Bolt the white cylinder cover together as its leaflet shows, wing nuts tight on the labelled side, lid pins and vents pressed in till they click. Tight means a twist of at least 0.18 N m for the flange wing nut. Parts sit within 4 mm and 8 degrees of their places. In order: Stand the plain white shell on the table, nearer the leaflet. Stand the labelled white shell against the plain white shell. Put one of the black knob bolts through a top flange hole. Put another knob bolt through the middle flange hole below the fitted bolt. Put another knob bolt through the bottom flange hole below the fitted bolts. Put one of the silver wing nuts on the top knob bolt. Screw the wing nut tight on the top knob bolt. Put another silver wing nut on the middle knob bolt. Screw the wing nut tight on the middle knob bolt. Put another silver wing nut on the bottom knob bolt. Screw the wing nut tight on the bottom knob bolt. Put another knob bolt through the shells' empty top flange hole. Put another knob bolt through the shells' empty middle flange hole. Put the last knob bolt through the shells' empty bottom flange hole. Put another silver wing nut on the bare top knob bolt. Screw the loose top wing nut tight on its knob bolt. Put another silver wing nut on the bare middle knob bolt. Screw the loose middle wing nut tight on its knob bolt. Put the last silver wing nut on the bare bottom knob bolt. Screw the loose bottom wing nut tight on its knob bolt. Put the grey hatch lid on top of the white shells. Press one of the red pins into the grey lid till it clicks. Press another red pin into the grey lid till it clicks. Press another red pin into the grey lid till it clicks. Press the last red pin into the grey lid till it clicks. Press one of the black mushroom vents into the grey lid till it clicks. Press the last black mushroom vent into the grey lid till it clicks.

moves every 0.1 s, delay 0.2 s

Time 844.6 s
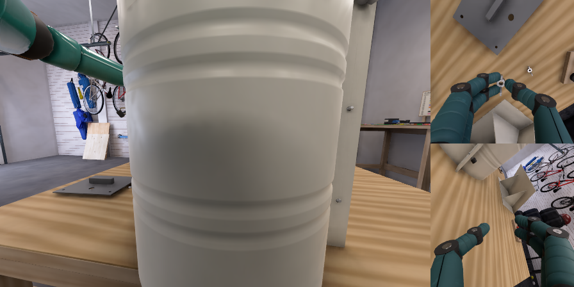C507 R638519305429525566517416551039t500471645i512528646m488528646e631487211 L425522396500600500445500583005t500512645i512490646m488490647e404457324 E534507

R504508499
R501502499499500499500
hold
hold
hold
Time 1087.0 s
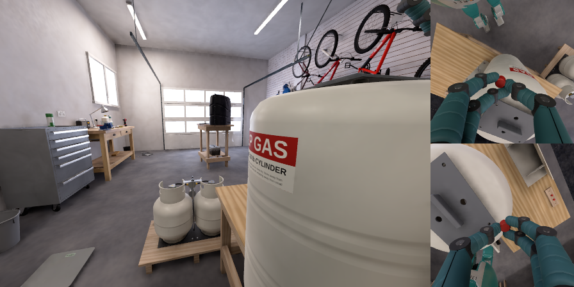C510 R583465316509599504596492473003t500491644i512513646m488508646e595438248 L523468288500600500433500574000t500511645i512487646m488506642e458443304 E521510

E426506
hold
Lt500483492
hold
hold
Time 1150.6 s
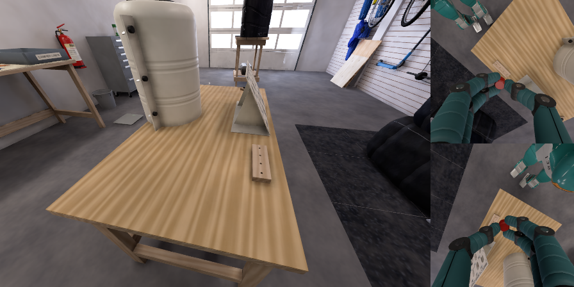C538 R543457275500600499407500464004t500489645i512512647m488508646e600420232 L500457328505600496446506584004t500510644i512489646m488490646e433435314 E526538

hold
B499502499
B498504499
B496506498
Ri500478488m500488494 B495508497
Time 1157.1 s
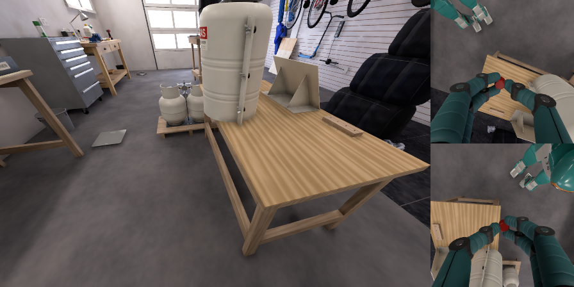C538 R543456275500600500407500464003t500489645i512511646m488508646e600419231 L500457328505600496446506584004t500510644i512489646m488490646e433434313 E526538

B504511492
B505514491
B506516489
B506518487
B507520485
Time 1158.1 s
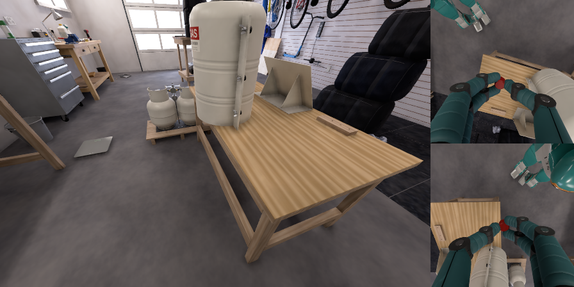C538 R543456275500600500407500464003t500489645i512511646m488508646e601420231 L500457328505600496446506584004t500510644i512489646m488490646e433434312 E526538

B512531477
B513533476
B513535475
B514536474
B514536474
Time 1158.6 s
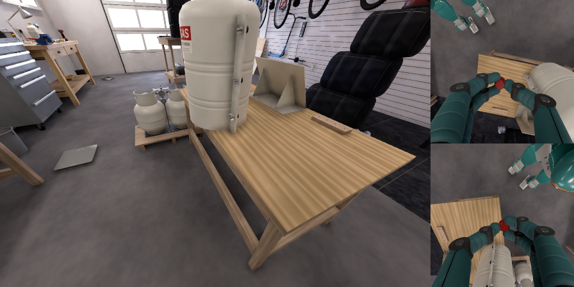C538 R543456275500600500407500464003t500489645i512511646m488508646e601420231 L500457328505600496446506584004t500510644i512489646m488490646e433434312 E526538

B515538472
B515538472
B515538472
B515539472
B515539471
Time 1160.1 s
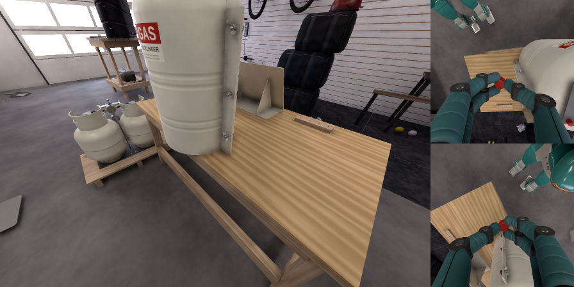C538 R543456275500600500407500464003t500489645i512511646m488508646e601419231 L500457328505600496446506584004t500510644i512489646m488490646e433434312 E526538

B511529479
B510527479
B510526481
B509524483
B508522484
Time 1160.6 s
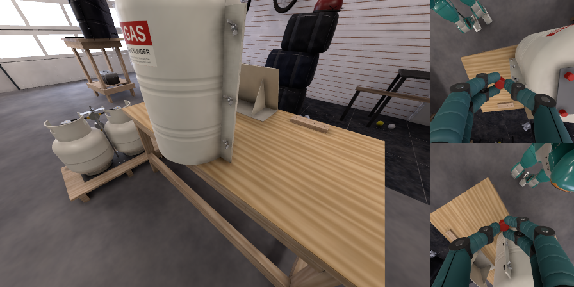C538 R543456275500600500407500464003t500489645i512511646m488508646e601420231 L500457328505600496446506584004t500510644i512489646m488490646e433434312 E526538

B507519486
B506517487
B505515489
B505513491
B504510493
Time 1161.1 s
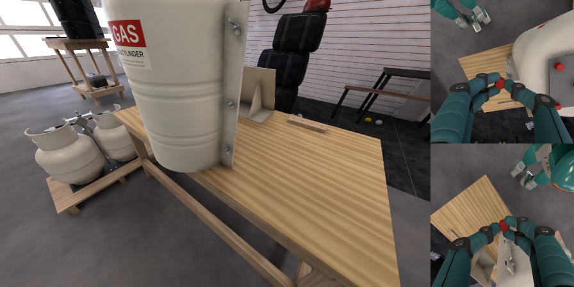C538 R543456275500600500407500464003t500489645i512511646m488508646e601420231 L500457328505600496446506584004t500510644i512489646m488490646e433434313 E526538

B503508494
B502505496
hold
B500501500
B499502499
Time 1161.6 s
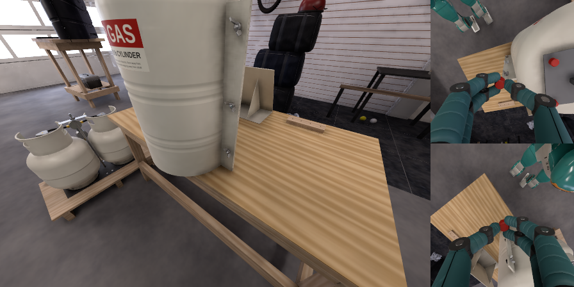C538 R543456275500600500407500464003t500489645i512511646m488508646e600420231 L500457328505600496446506584004t500510644i512489646m488490646e433434313 E526538

B499505497
B499507496
B499509495
B499511493
B499513492
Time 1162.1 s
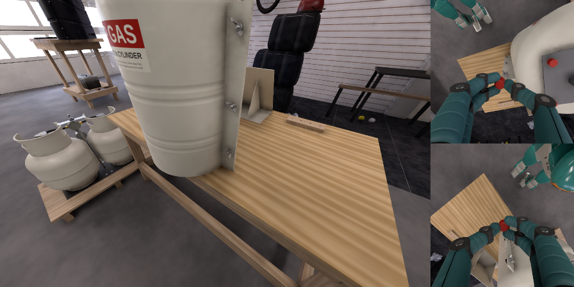C538 R543456275500600500407500464003t500489645i512511646m488508646e600420232 L500457328505600496446506584004t500510644i512489646m488490646e433434313 E526538

B498515491
B498517490
B498519489
B498521488
B497522486
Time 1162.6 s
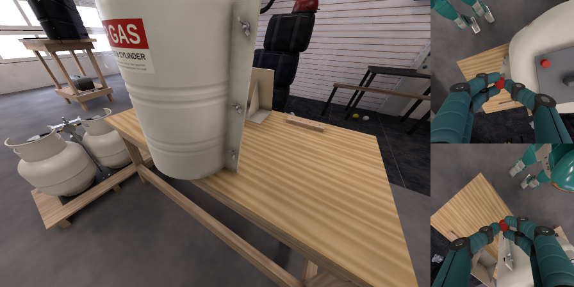C538 R543456275500600500407500464003t500489645i512511646m488508646e601420232 L500457328505600496446506584004t500510644i512489646m488490646e434434313 E526538

B497524485
B497526484
B497527484
B497529483
B497531482
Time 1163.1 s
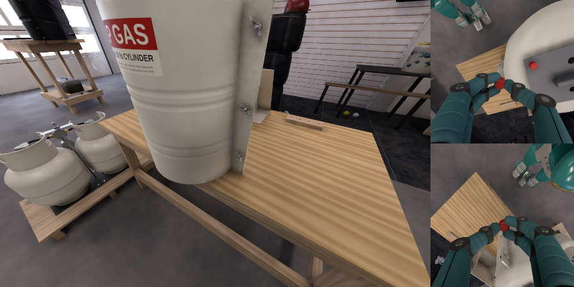C538 R543456275500600500407500464003t500489645i512511646m488508646e601420232 L500457328505600496446506584004t500510644i512489646m488490646e434434313 E526538

B497532481
B496533480
B496534479
B496535478
B497536478
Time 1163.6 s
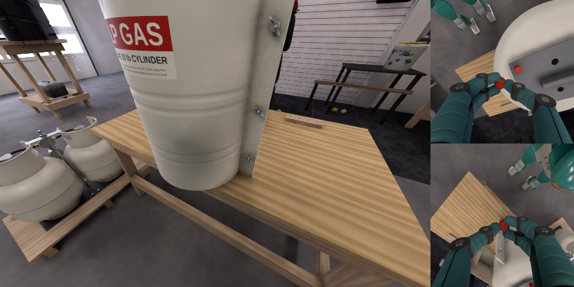C538 R543456275500600500407500464003t500489645i512511646m488508646e602420232 L500457328505600496446506584004t500510644i512489646m488490646e434434313 E526538

B496537478
B496538478
B496538477
B496539477
B496539476
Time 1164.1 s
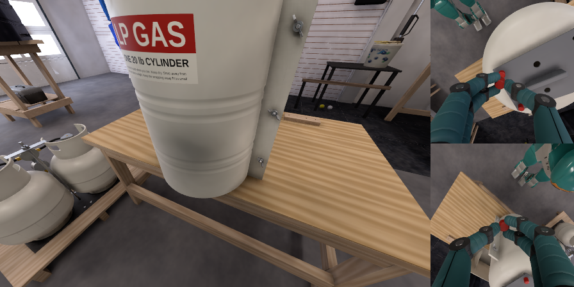C538 R543456275500600500407500464003t500489645i512511646m488508646e602420232 L500457328505600496446506584004t500510644i512489646m488490646e434434313 E526538

B496540476
B496540476
B496540476
B496539476
B496539476
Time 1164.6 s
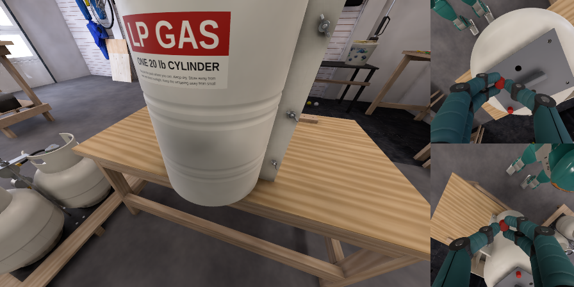C538 R543456275500600500407500464003t500489645i512511646m488508646e602420232 L500457328505600496446506584004t500510644i512489646m488490646e434434312 E526538

B496539477
B496539477
B496539477
B496538477
B496537477
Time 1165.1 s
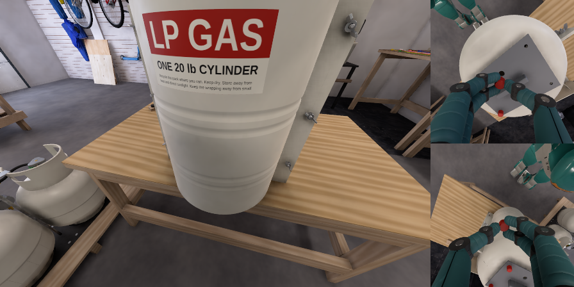C538 R543456275500600500407500464003t500489645i512511646m488508646e602420232 L500457328505600496446506584004t500510644i512489646m488490646e434434312 E526538

B496537478
B496535479
B496535479
B496534480
B497532481
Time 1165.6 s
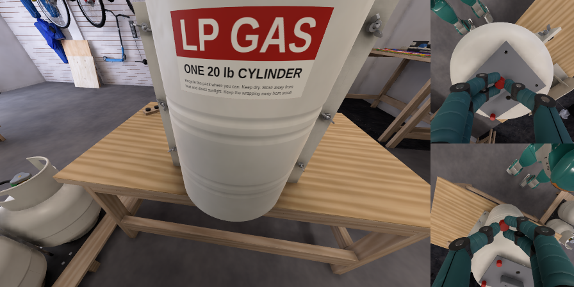C538 R543456275500600500407500464003t500489645i512511646m488508646e602420232 L500457328505600496446506584004t500510644i512489646m488490646e434434313 E526538

B497531481
B497529482
B497528483
B497526484
B497524485
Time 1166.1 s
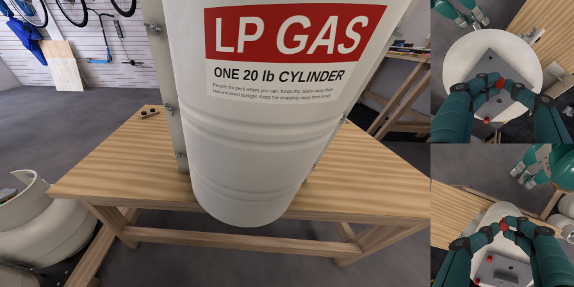C538 R543456275500600500407500464003t500489645i512511646m488508646e601420232 L500457328505600496446506584004t500510644i512489646m488490646e434434313 E526538

B497523487
B497521487
B498519488
B498517490
B498516491
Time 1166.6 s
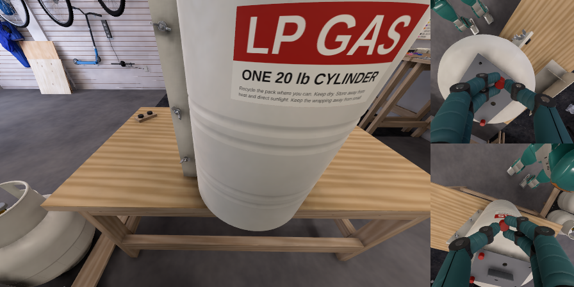C538 R543456275500600500407500464003t500489645i512511646m488508646e601420232 L500457328505600496446506584004t500510644i512489646m488490646e434434313 E526538

B499514492
B499511493
B499509494
B499507496
B499505497
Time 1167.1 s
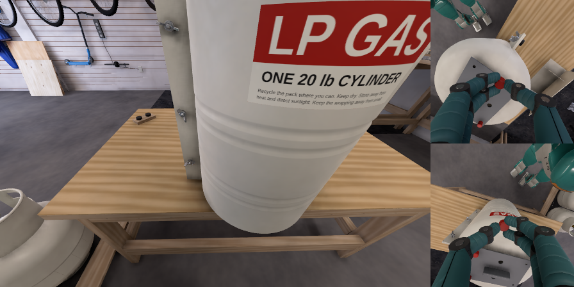C538 R543456275500600500407500464003t500489645i512511646m488508646e601419231 L500457328505600496446506584004t500510644i512489646m488490646e434434313 E526538

Rt500521489i500479490m500490496 B499503498
hold
hold
hold
B500502497
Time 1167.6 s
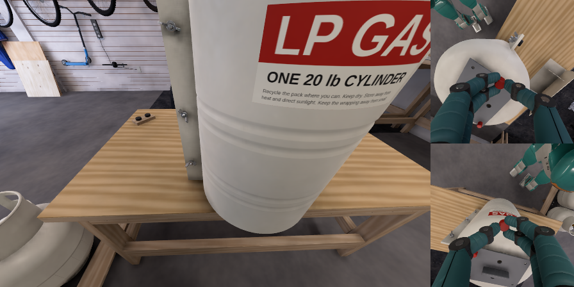C538 R543456275500600500407500464004t500489645i512512646m488508646e600420232 L500457328505600496446506584004t500510644i512489646m488490646e433434314 E526538

B501507491
B502514483
B503521476
B504525470
B505529464
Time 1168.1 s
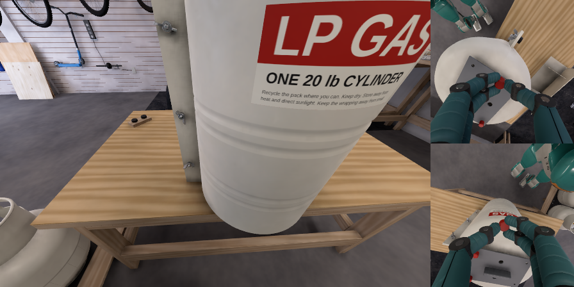C538 R543456275500600500407499464004t500489645i512512646m488508646e600420232 L500457328505600496446506584004t500510644i512489646m488490646e433434313 E526538

B506532460
B506534459
B506533459
B505532460
B505530462
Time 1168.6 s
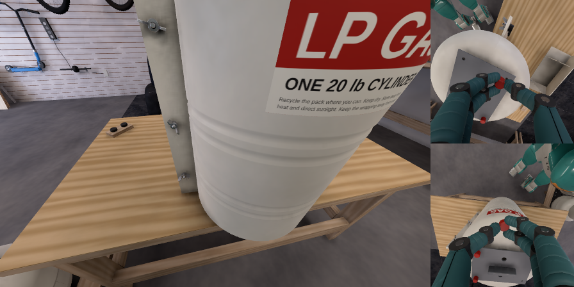C538 R543456275500600500407500464004t500489645i512512646m488508646e601420232 L500457328505600496446506584004t500510644i512489646m488490646e433434312 E526538

B504527467
B504522473
B503517479
B502511486
B500504494
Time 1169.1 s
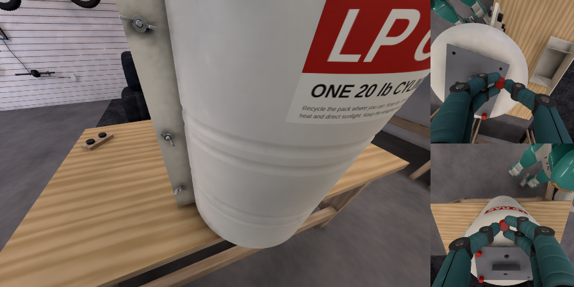C538 R543456275500600500407500464004t500489645i512512646m488508646e601420232 L500457328505600496446506584004t500510644i512489646m488490646e433434312 E526538

hold
hold
hold
hold
E500498
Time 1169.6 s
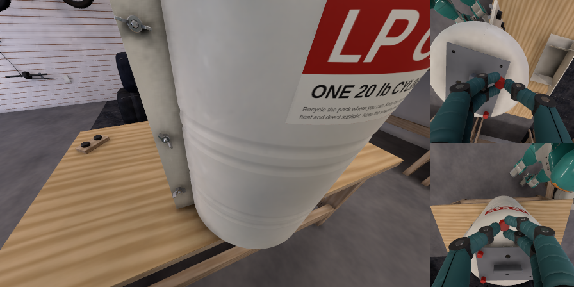C538 R543456275500600500407500464004t500489645i512512646m488508646e600420232 L500457328505600496446506584004t500510644i512489646m488490646e433434314 E526538

E509483
E524456
E540427
E548412
E545418
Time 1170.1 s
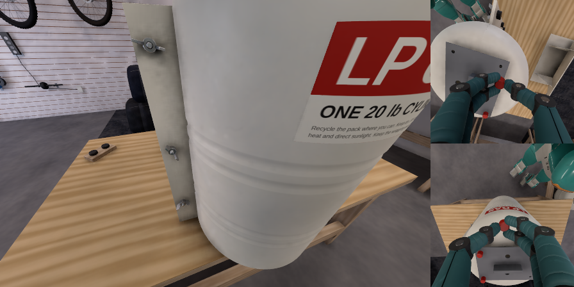C532 R546458272500600500405500469004t500489645i512512646m488508646e600422225 L506459327505600496451506587004t500510644i512489646m488490646e438437317 E529532

E530444
hold
hold
hold
hold
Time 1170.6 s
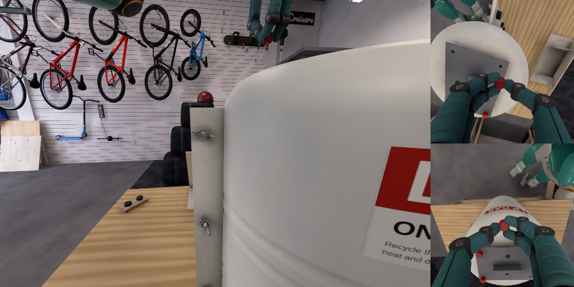C512 R554467262500600500401500487004t500489645i512512646m488508646e599431207 L524468324504600495468506594004t500510644i512489646m488490646e456445326 E540512

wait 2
L500503499
L499508498e493498500
Rm500489495 L498514497e488497500
L497517496e488499501
L498517497499500500500e490500501
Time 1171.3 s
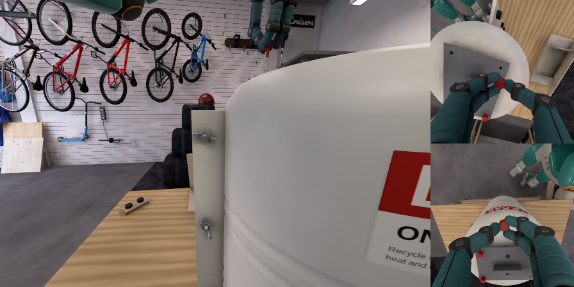C512 R554467262500600500401500487004t500489645i512512646m488508646e598431206 L524471323504600495468506594004t500510644i512489646m488490646e455445326 E540512

L499514498e493501501
L500508499e494500500
L500506500e498503501
L500502500e499503501
Le500500500
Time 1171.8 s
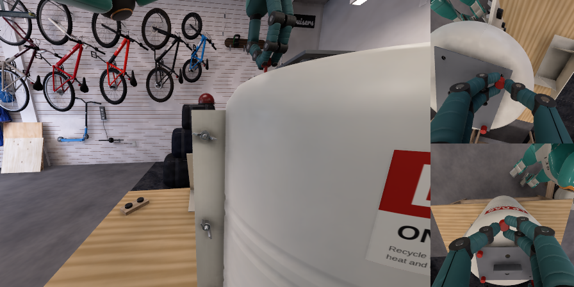C512 R554467262500600500401500487004t500489645i512512646m488508646e599431206 L523478322504600494468507594004t500510644i512489646m488490646e451445327 E540512

hold
hold
L500502500500500499500
L500503500500500498500
L500503500499500498500
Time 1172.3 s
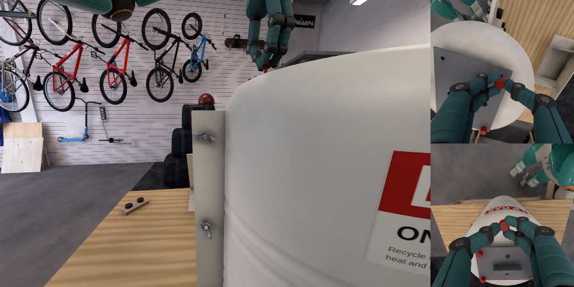C512 R554467262500600500401500487004t500489645i512512646m488508646e598431206 L523478322504600494468507594004t500510644i512489646m488490646e450445327 E540512

L501503500499500498500
L501504500
L500504501
L500504500
L500504500
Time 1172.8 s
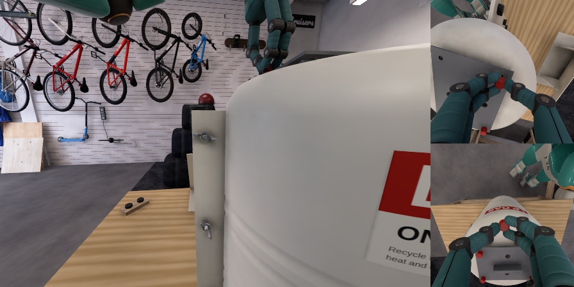C512 R554467262500600500401500487004t500489645i512512646m488508646e598431206 L524480322507600494468508594004t500510644i512489646m488490646e449447327 E540512

L500504500
L500504500
L500505500
L500505500
hold
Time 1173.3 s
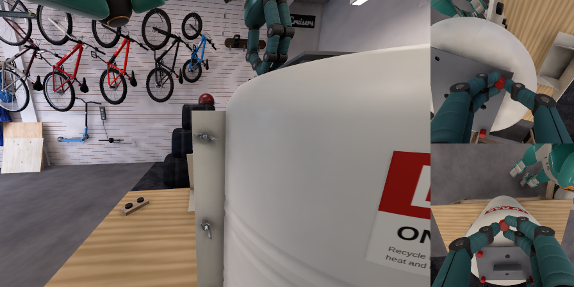C512 R554467262500600500401500487004t500489645i512512646m488508646e599431206 L524482322507600494468508594003t500510644i512489646m488490646e448448328 E540512

hold
L500505500
L500508500
L500510500
L500512500
L500513500
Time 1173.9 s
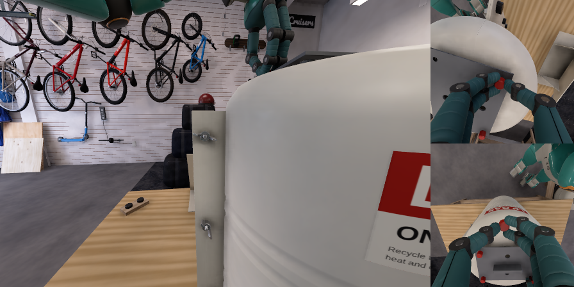C512 R554467262500600500401500487004t500489645i512512646m488508646e599431206 L524483322508599494468508594003t500510644i512489646m488490646e448448328 E540512

L500514500
hold
L500514500499500501500
hold
hold
L500510500t500474485i500523489
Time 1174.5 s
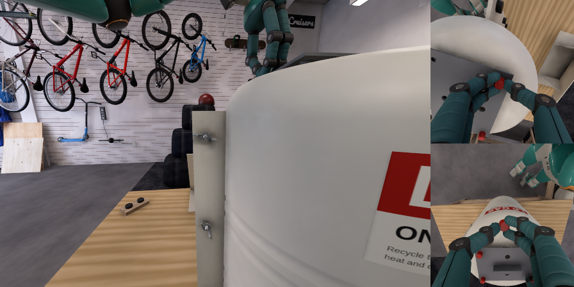C512 R554468262500600500401500487004t500489645i512512646m488508646e599431207 L524484322508599494468509594003t500509643i512489646m488490646e448449328 E540512

L500506500500500500500t500482490i500517493m500516492
L500503500t500497498i500504498m500503497
L500500500t500508502i500494501m500493500
L500499500502500502500t500509502i500493500m500492500
L501499500504500504500t500510503i500494501m500493501
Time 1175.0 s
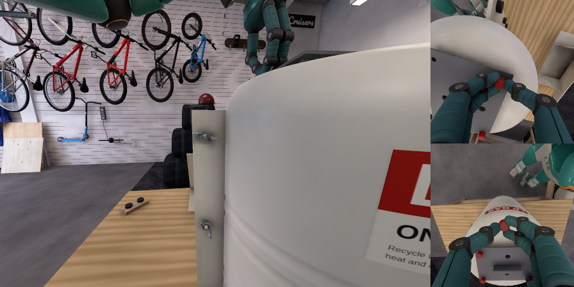C512 R554467262500600500401500487004t500489645i512512646m488508646e599431207 L524483322508599494468509594006t500511643i512488646m488488646e447449328 E540512

L501499499504500506500t500508502
L501499499504499506500t500502500i500499500m500499500
L501499499t500499500m500501500
Li500501500
Lt500498500
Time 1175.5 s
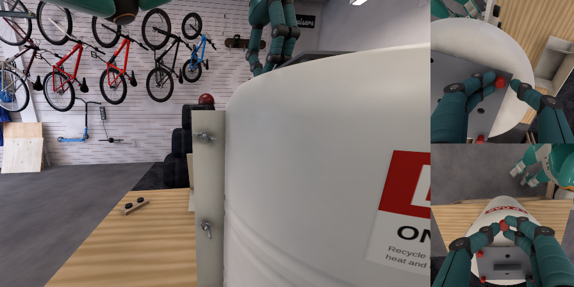C512 R554467262500600500401500487004t500489645i512512646m488508646e598431206 L524482322500600500467500594023t500521646i512481647m488481647e452447327 E540512

hold
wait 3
L500502501
hold
hold
hold
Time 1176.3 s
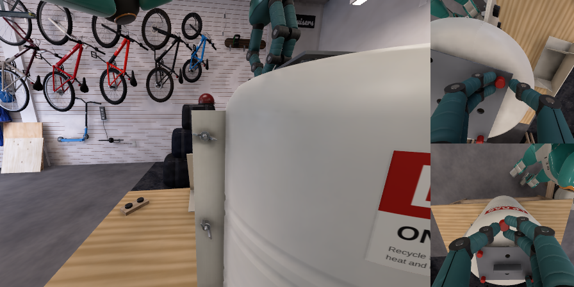C512 R554467262500600500401500487004t500489645i512512646m488508646e598431206 L524483322500600500467500594020t500519646i512482647m488482647e452447327 E540512

L500499499t500494500i500506500m500505500
hold
L501499499t500494500i500506500m500505500
Lt500494500i500503500m500505500
Lt500499499i500501499m500505500
Lm500503500
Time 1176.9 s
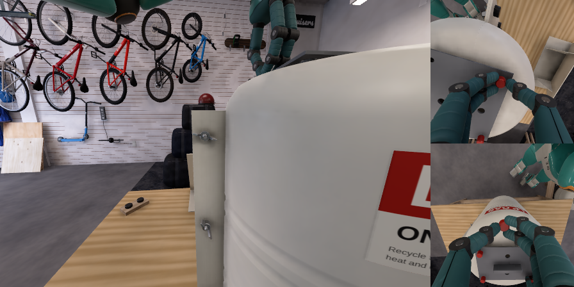C512 R554467262500600500401500487004t500489645i512512646m488508646e598431206 L524482322500600500467500594010t500514646i512487647m488487647e453447327 E540512

Lt500486494i500511496m500509496
Lt500475488i500519492m500516492
Lt500475488i500519492m500516492
Lt500477488
hold
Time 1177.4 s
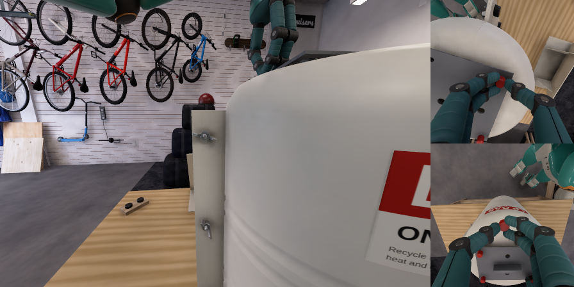C512 R554467262500600500401500487004t500489645i512512646m488508646e598431206 L524482322500600500467500594005t500511645i512488647m488490646e453447327 E540512

L500500499
L500501499
L500503499t500477487i500520491m500516492
L500506499t500474486i500522490m500518491
L500509499t500472483i500524488m500520489
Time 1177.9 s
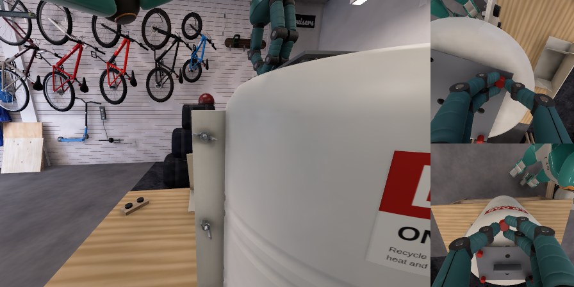C512 R554467262500600500401500487004t500489645i512512646m488508646e598431206 L524483322500600500467500594004t500511645i512488647m488490646e452447327 E540512

L500511500t500471482i500525487m500521489
L500512500i500525488
L500512499i500524488
hold
hold
hold
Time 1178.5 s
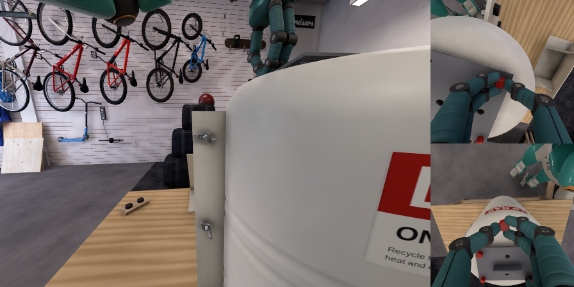C512 R554468262500600500401500487004t500489645i512512646m488508646e599431206 L524484322501600501467500594003t500510645i512489646m488491645e452447327 E540512

hold
L500509499
Rt500520490m500488495 L500505499
L500502499
L500500499
L500499499
hold
